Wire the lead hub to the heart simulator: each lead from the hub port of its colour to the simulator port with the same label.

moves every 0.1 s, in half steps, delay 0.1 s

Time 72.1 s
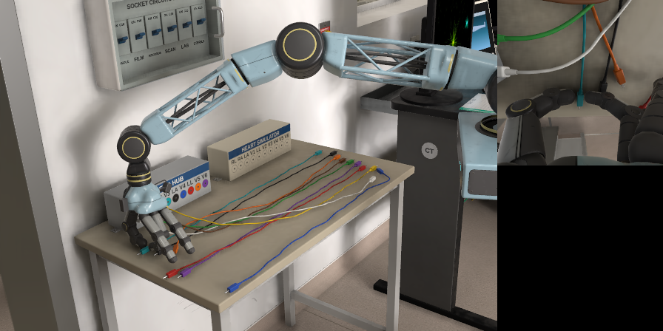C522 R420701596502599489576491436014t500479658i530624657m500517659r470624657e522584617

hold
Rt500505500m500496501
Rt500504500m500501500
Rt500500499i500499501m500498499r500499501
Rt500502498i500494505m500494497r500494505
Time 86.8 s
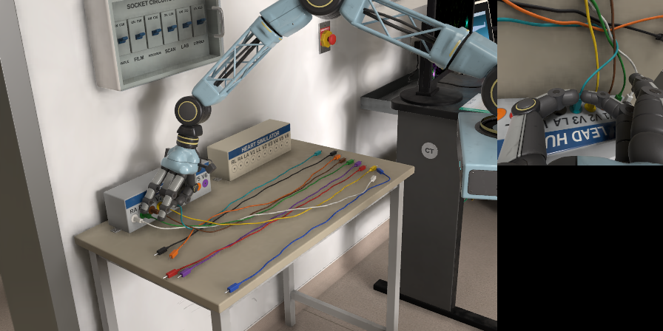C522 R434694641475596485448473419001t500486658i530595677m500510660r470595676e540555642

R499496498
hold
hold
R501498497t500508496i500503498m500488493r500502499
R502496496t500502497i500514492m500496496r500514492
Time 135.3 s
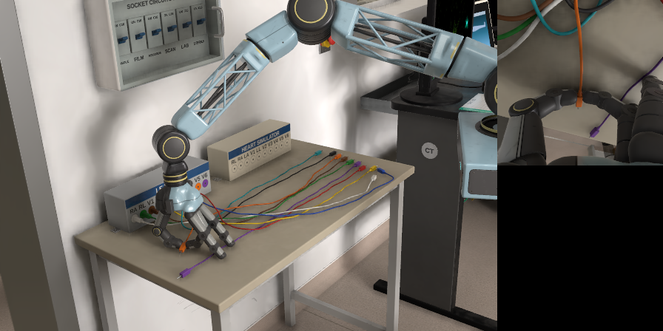C522 R443701595504600492597494475006t500484657i530612667m500513659r470606671e530565629

R499462503501504502500t500513493i500494504
R503446508498514501500i500495503r500504497
R508432519494532499500i500495503
R513426534492548498500i500497501
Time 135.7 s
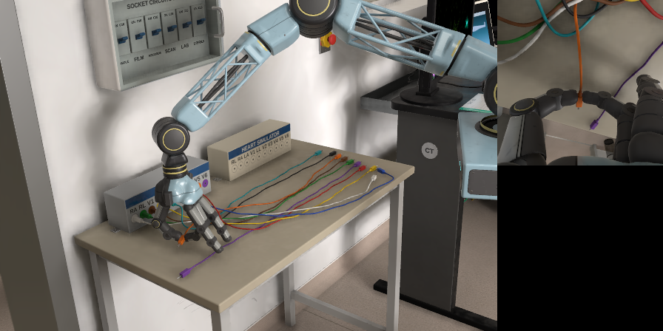C522 R443695595503600492596495471004t500485657i530605672m500512659r470602674e533560630

R520428551491560497500
R528440566491564497500i500498501
R531454578491564497500i500496502
R533468584491564497500
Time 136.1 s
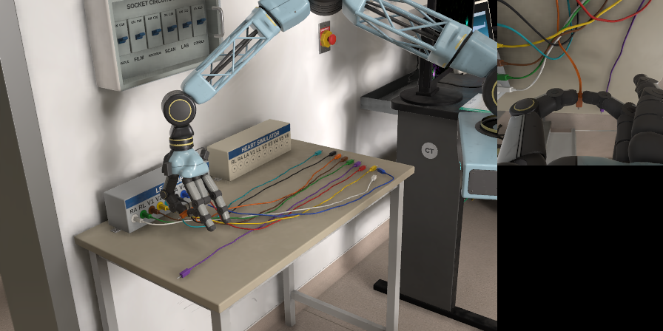C522 R448680606499599485574491433004t500485657i530601674m500512659r470602674e543545638

R533480589489564495500
R533492591489564495500i500497501
R531500592491564497500
R530506591491562497500
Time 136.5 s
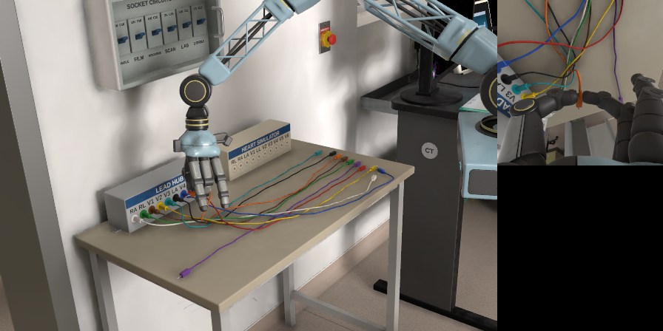C522 R454676621494598481542485411004t500485657i530597675m500512659r470602674e550540644

R528512592492562496500i500498500
R524522593492564496500
R520528590491564497500
R515536586492564498500
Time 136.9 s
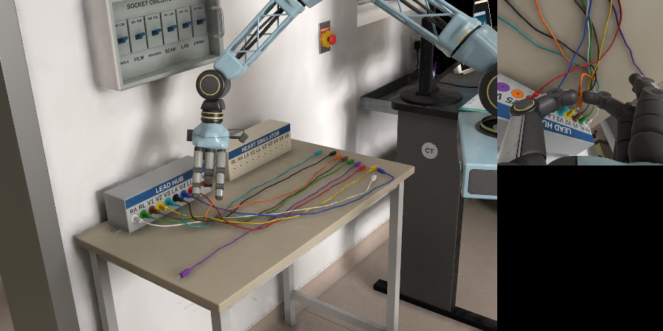C522 R459679640487597479499479402004t500485657i530594676m500512659r470602674e556537651

R505544583492562498500
R496550573493556497500
R489548558494544499500
R486542541497528499500
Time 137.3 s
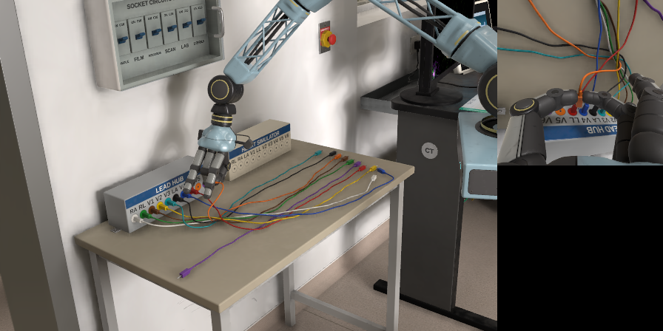C522 R460688658480596481454473415004t500485657i530594676m500512659r470602674e556543657

R485534527500514500500
R487522513
R491510508
R494502506
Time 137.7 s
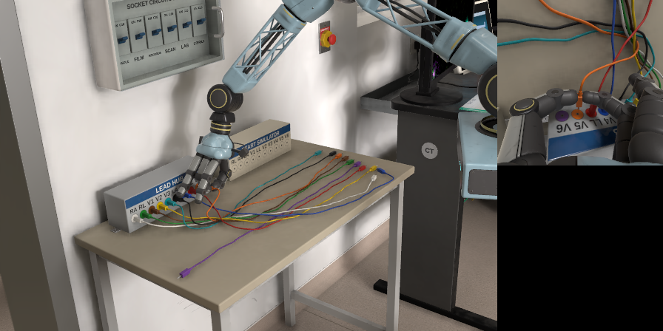C522 R457695663478596482447473420004t500485657i530594676m500512659r470602674e554548658

hold
hold
hold
hold
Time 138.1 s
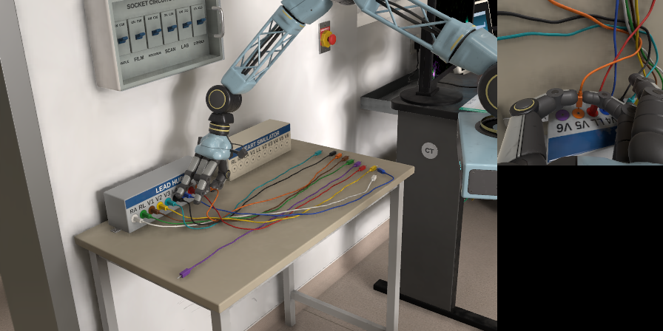C522 R456695663478596482447473420004t500485657i530594676m500512659r470602674e554549658

R498500501
R495500503
R492500506498502501500
R493500507
R493500507
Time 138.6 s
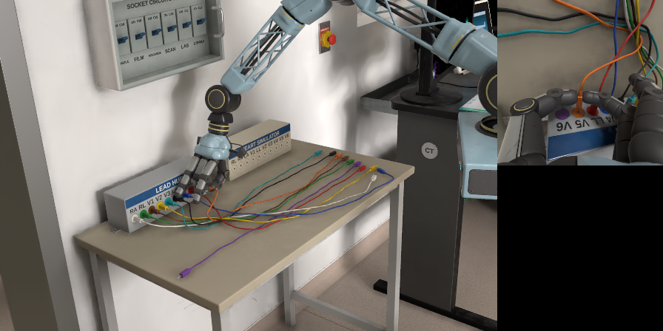C522 R456695664478596482447473420004t500485657i530594676m500512659r470602674e553549659

R490498507
R488498508
R486498512
R485498513
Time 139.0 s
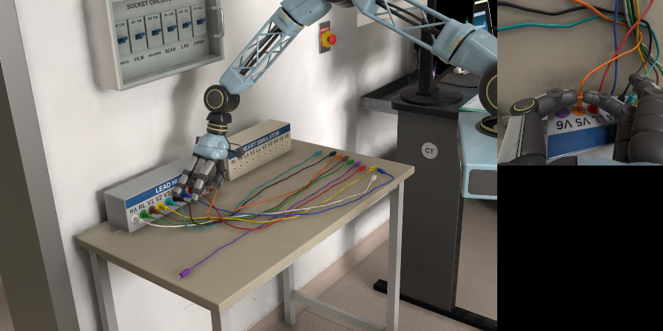C522 R454695665478596481446472420004t500485657i530594676m500513659r470602674e553551659

hold
R500500500500500500500
R500500500
hold
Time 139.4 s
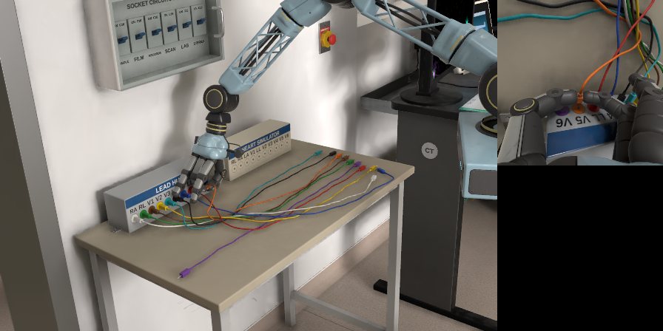C522 R454695665477596482447472420004t500485657i530594676m500513659r470602674e553551659

hold
hold
hold
R498498504500502500500
hold
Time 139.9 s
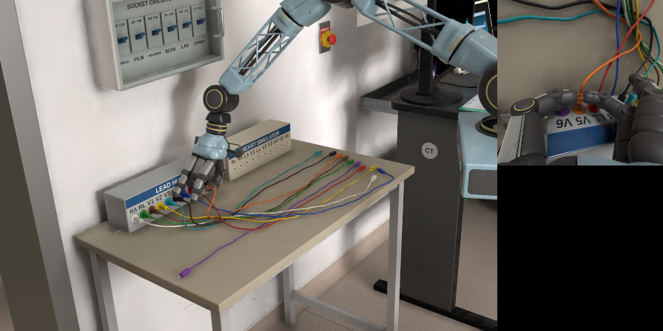C522 R454695665477596482447472420004t500485657i530594676m500513659r470602674e553551659

hold
hold
R500498500
R502496499500500500500
R504494499502494503500
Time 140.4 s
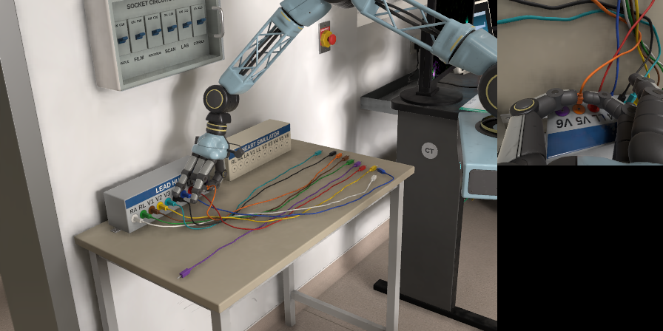C522 R454695665477596482447472420004t500485657i530594676m500513659r470602674e553550659

R504492502505488504500
R504494502504488502500
R502498499501494502500
hold
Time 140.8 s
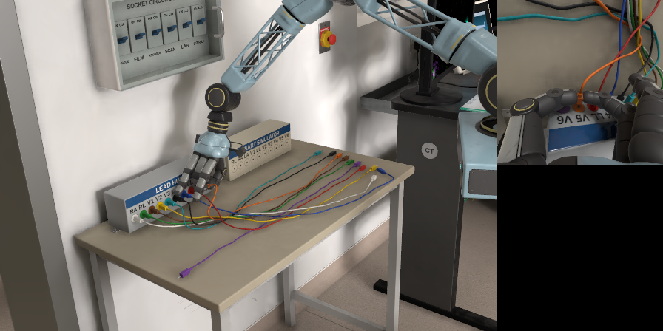C522 R455694666476596483452473416004t500485657i530594676m500513659r470602674e554549660

hold
hold
hold
R503500498t500511494m500482490r500506496
R507500496t500509496m500484492
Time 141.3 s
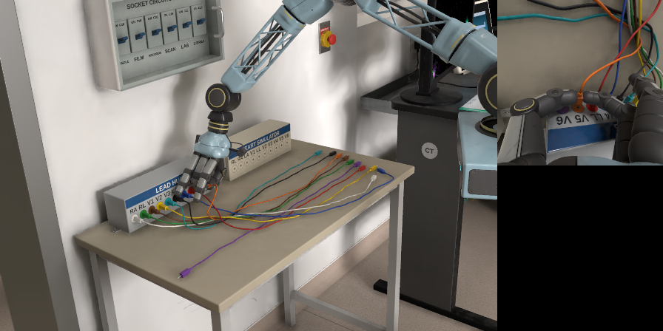C522 R455694665476596483453473416004t500485657i530594676m500513659r470602674e555549660

R509498492t500508496m500486493
R514498488t500507496m500487493
R519494478500498500500m500488494
R521490467502492499500t500506497m500489494
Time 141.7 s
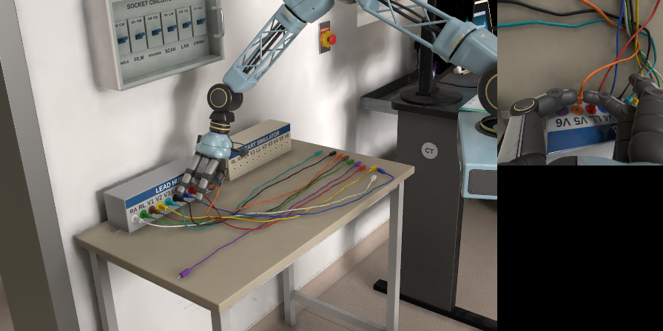C522 R457694663476596483453473416005t500484657i530594676m500513660r470602674e556547659

R516484448504474499500
R509486434506458501500
R501488422507444500500m500490495
R492490421508440502500t500506497
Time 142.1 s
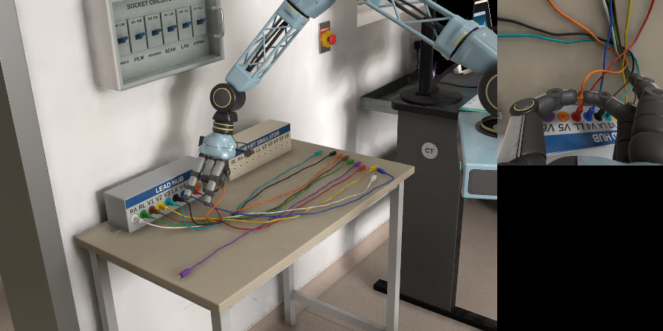C522 R460691654479596481467475409005t500484657i530594676m500513660r470602674e556544657

R485492416508438502500
R484498419508438502500
R480500420510438501500
R479502418510440501500
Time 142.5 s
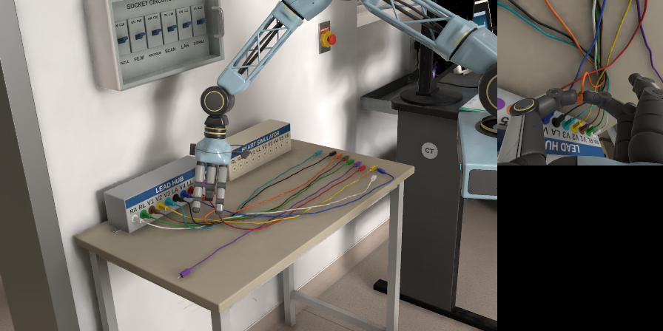C522 R457690636487597479513481403005t500484657i530594676m500513660r470602674e551546652

R477502419508440502500
R475502420508440502500
R474506421508438502500
R472508420508438502500
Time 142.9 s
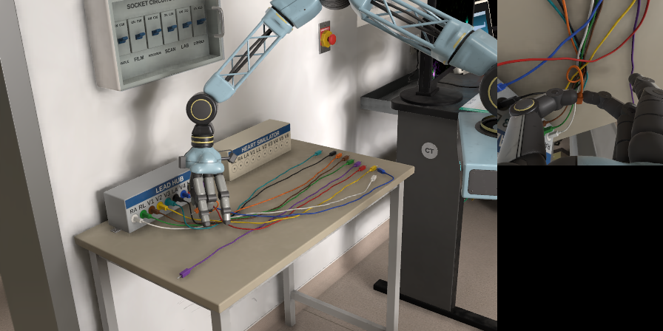C522 R453690622494598481548487414005t500484657i530594676m500513660r470602674e546549647

R473510421508440502500
R475512423508440502500
R473518424509440503500
R475526427509442503500
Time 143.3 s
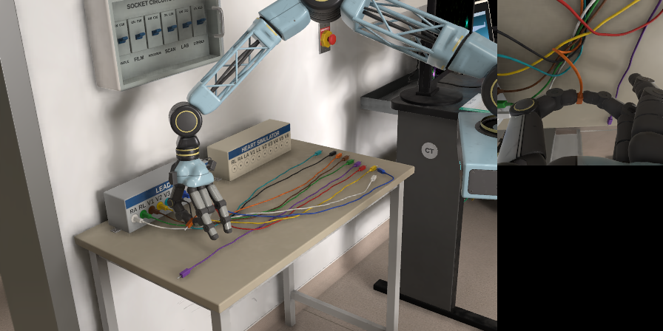C522 R447693605501599487584492446005t500484657i530594676m500513660r470602674e537558637

R479532440508452502500
R484536455506466501500
R489534473503482501500
R495526486t500504498m500493496r500505497
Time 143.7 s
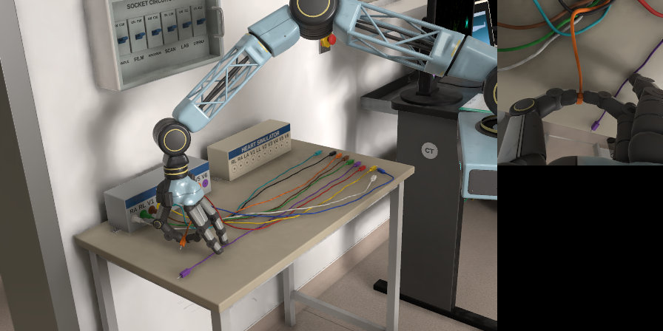C522 R443699594504600492596494473005t500484657i530595675m500513660r470602674e531565630

Rt500501499m500497499r500502499
Rt500499500m500499500r500501500
R502510496m500501500r500499501
R502506496t500499500
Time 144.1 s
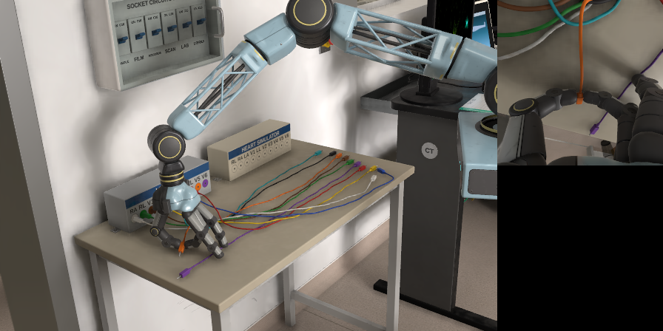C522 R443700593506600493597492476007t500483658i530598674m500514660r470604673e530568629

R502502496t500499500
R502494499t500497500i500501500m500503499r500503498
R502476499t500496500m500504499r500505497
R500458500i500502499
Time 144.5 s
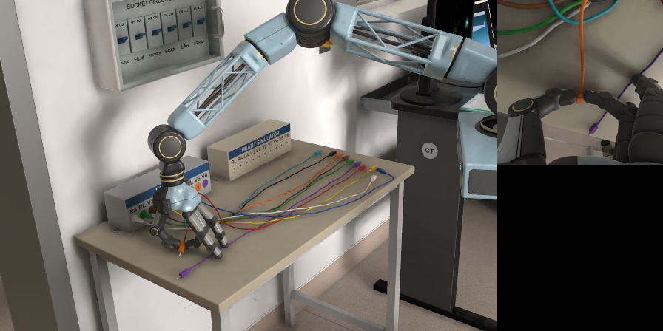C522 R443699593506600492597493475011t500481658i530598674m500516660r470602674e530565629

R501444502t500499500i500512494m500502500r500509494
R501440502i500518489r500515489
R501448502r500511492
R500462500i500513491
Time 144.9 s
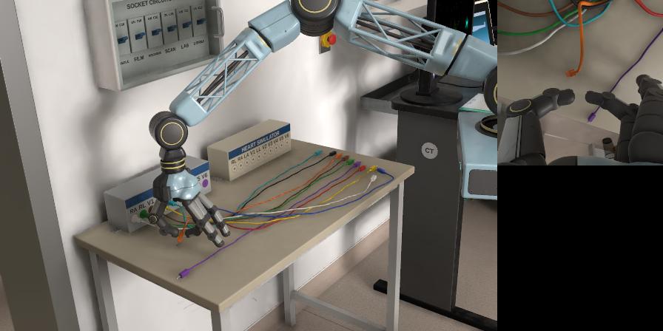C522 R443690593504600492597495474016t500479658i530608669m500519660r470609670e533559630

R500482500i500509493r500505496
Ri500507494r500505496
Ri500504496r500505496
Ri500503498r500505496
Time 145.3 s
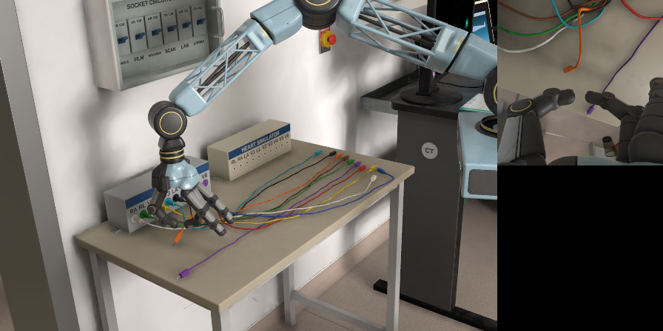C522 R443685593503600492596495474016t500479658i530621659m500519660r470616665e534556630

Ri500502499r500505496
Rr500505495
hold
R499500506502508499500t500498500m500502500r500504496
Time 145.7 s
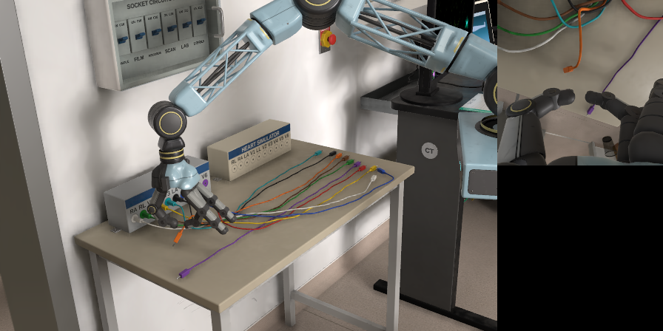C522 R443685593503600492596495474016t500479658i530625657m500519660r470621660e534556630

R498500516507526496500r500503497
R497502521512540492500r500503497
R497504521513546491500
R499506520513546491500r500503497
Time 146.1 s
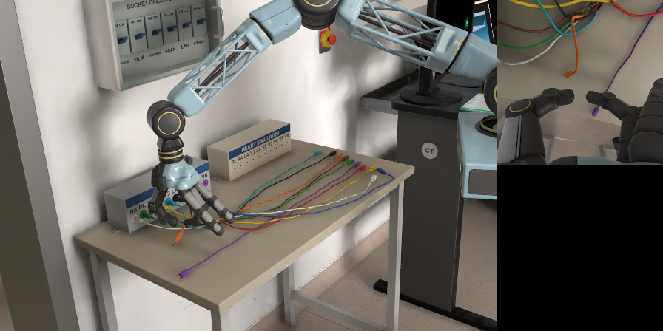C522 R443686595505600495591493460019t500478658i530625657m500520660r470619662e533556627

R500508522513546491500r500503497
R501512519513546491500r500503497
R501516519513546491500
R503522515510538493500
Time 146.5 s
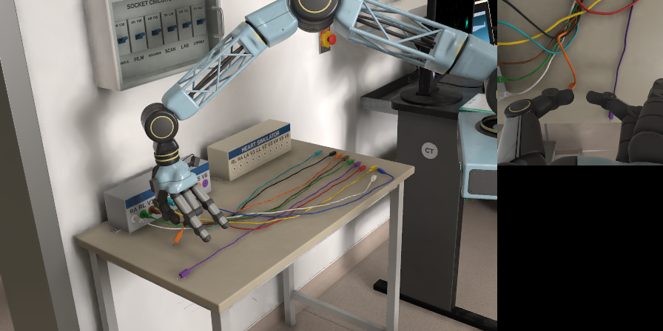C522 R443687600511599502573493432019t500478657i530625657m500520660r470616664e531558621

R503528512
R506530508502506499500r500506495
R505524504
R504514502
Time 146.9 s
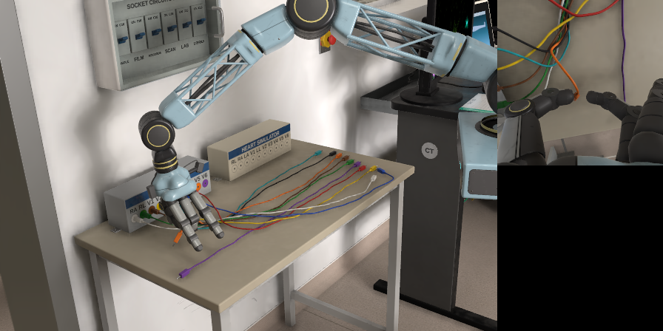C522 R443692602514599504560494420019t500478658i530625657m500520660r470616665e529561618

Rr500505496
R501502502t500503500m500497500r500507494
Rt500505500m500495500
hold
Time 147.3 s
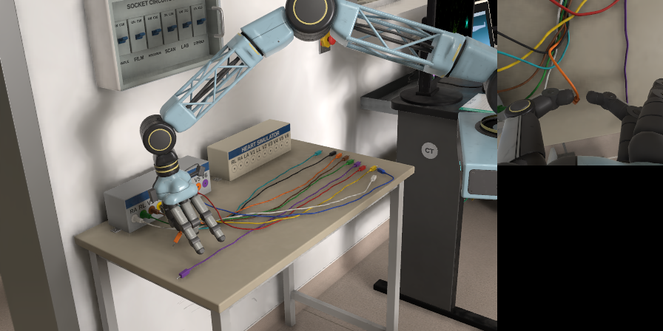C522 R444694602514599504560495420019t500478658i530625657m500520660r470621661e528562618

R500500500t500504500m500495500
Rt500503500m500495500
Rt500503500
R500500500t500503500m500495500
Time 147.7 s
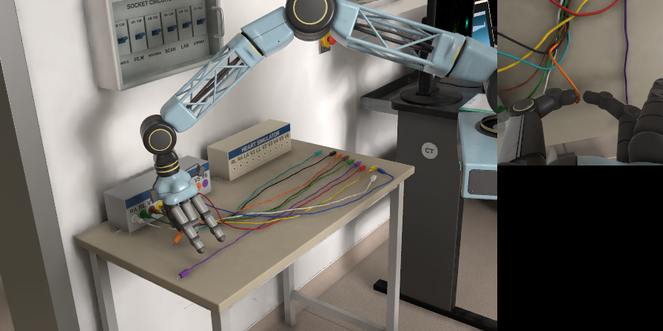C522 R444694602514599504560495420008t500483658i530625657m500514660r470625657e529562618

Rt500504500m500495500
Rt500504500m500495500
Rt500499500m500495500
Rm500495500
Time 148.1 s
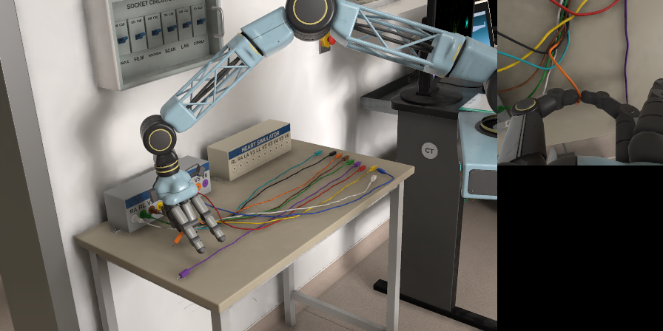C522 R444694602514599504560495420001t500485658i530625657m500510660r470625657e528562618

Rt500499499m500494499
Rt500502499m500498499
Rt500505498i500498502m500496497r500498502
Rt500506498i500494505m500496497r500494505
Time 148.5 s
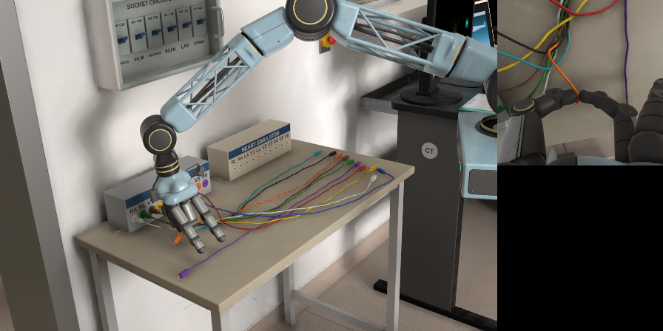C522 R444694602514599504560495420001t500483659i530625657m500507661r470625657e528562618

Ri500492507r500492507
Ri500492507r500492507
Ri500492506m500495497r500492506
Rt500504498i500495504r500495504
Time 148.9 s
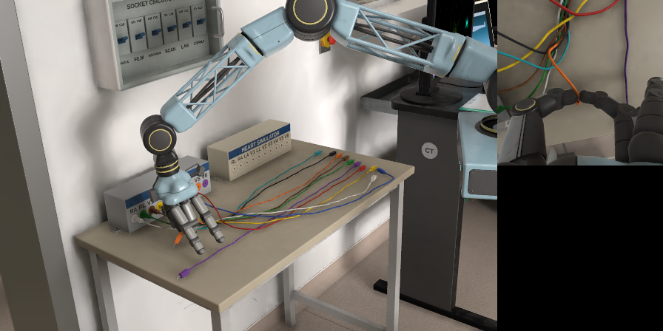C522 R444694602514599504560495420000t500485659i530617664m500508661r470617664e528562618

Ri500496503m500494497r500496503
Ri500496503r500496503
R499498498500498500500i500497502r500497502
R497494492497492502500m500494496
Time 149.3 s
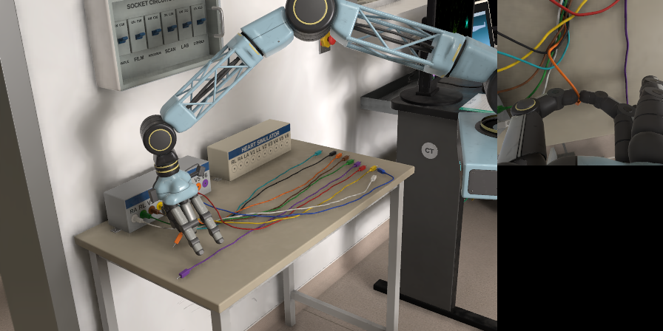C522 R444694602514599504560495420000t500485658i530611668m500508661r470611668e528562618

R493490486493484504500t500505497i500499501m500493496r500498501
R489490481488470508500i500497502r500497502
R487492477482458510500i500496502r500495503
R487496477481454511500i500497502m500492495r500495503
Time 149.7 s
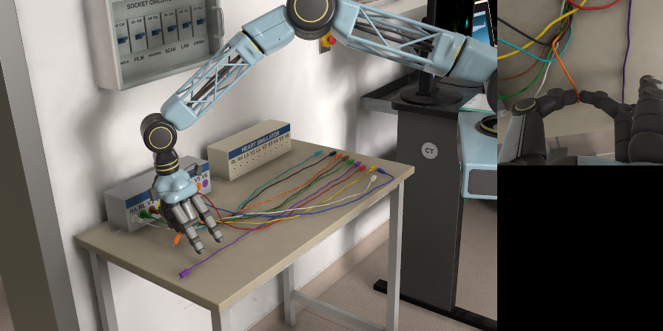C522 R442693599511599500572493430000t500485658i530609670m500507660r470608670e530561622

R485500478481454511500t500506497i500497501m500491495
R487504477481452511500i500496502r500497502
R485508478479454512500t500507496i500497502m500490494r500497502
R484516480482464510500i500495503
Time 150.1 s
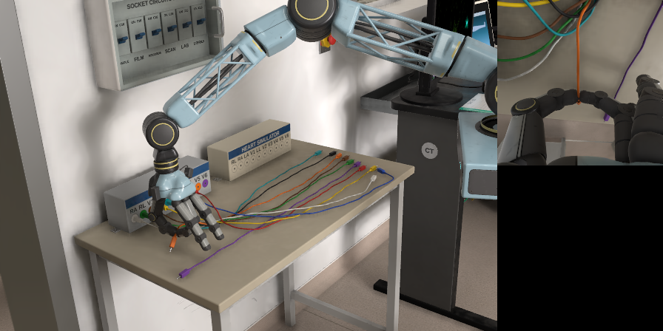C522 R439693594506599490591491459000t500486658i530604672m500507660r470604673e531565630

R484524477487476506500i500496502r500499500
R487532477494488502500t500506497i500499500r500501499
R490530482i500499500r500500499
R493524490i500498501r500498501
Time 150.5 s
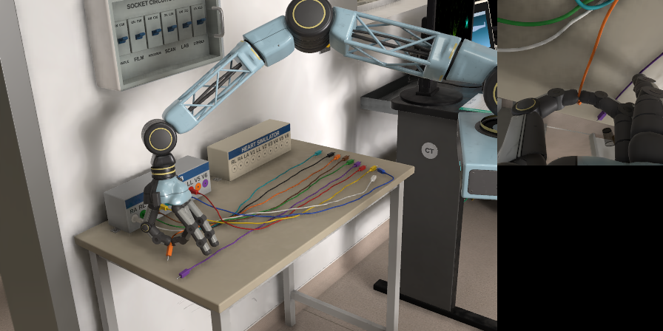C522 R436698590505598483596491474000t500486658i530600674m500507660r470602673e529573631

R496518491i500496501r500496502
R498512494i500496502r500495502
R498508494499500503500r500497501
Ri500493503r500497501
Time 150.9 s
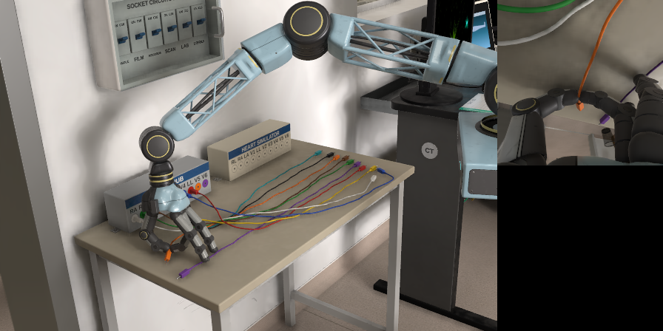C522 R436701589506598483596490474000t500486658i530601673m500507660r470599675e528575630

Ri500494503r500497501
R501506494
Ri500493503
R501506497
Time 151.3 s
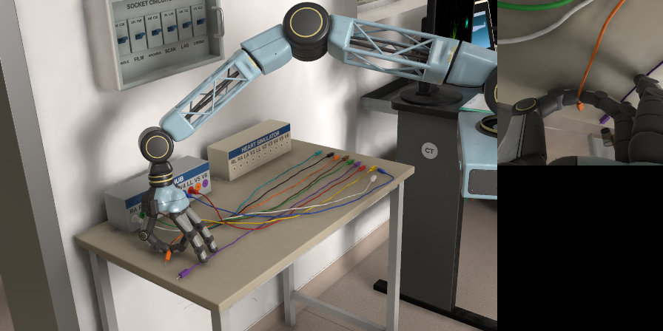C522 R435701588506598483596490475000t500486658i530601673m500507660r470595676e528575630

R499506498t500505497i500496502m500492495r500503499
Rt500500499i500505497m500499498r500514493
R499504498t500495500i500517490m500508500r500519489
R501502497t500494500i500514492m500510500r500521487
